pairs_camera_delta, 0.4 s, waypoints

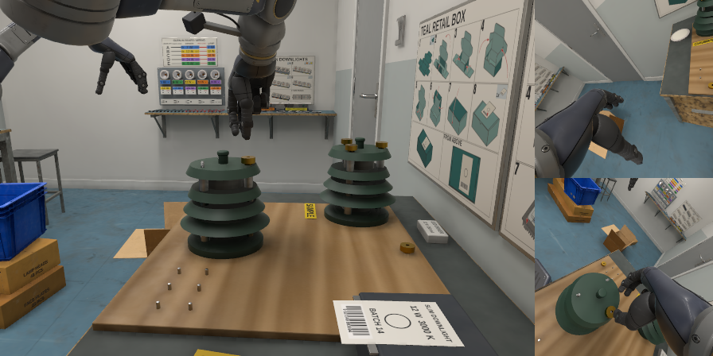R -44 -86 715, 0 97 25, -26 -24 94, 33, tips 14 23 124, 24 71 125, 7 71 125, -10 41 65, -22 39 59. L -383 -234 1055, 0 97 25, -79 15 -60, 96, tips 15 12 123, 21 -106 124, 4 -106 125, -13 -107 122, -28 -104 102. Base. Camera 321, 0 -97 -25

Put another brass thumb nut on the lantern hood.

R: position x=-78 y=+22 z=+139 rotation rx=-0.2 ry=-9.4 rz=-2.3 thumb thumb_x=+0 thumb_y=+0 thumb_z=+0 index index_x=+0 index_y=+0 index_z=+0 middle middle_x=+0 middle_y=+0 middle_z=+0 ring ring_x=+0 ring_y=-1 ring_z=+1 little little_x=+1 little_y=+0 little_z=+0 | L: position x=+0 y=+0 z=+1 rotation rx=+0.0 ry=+0.0 rz=-0.1 | base forward=+0 left=+0 turn_left=+0.0
